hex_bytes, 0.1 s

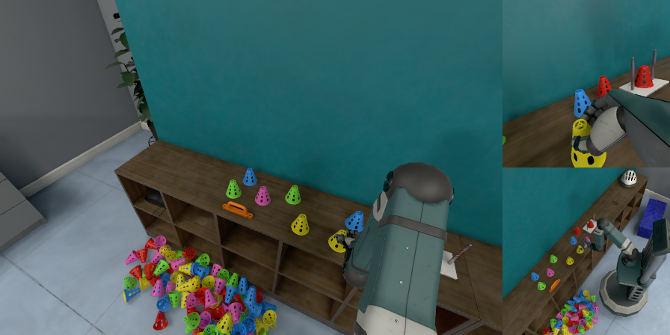R 356 764 497, -25 61 75, 95 0 32, 30, tips 16 24 124, 21 68 125, 4 72 126. Base. Camera 834, 0 65 76, 100 0 0

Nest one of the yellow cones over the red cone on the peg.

7FF7FF7F8800800800D81800800800800800800800800800800800800
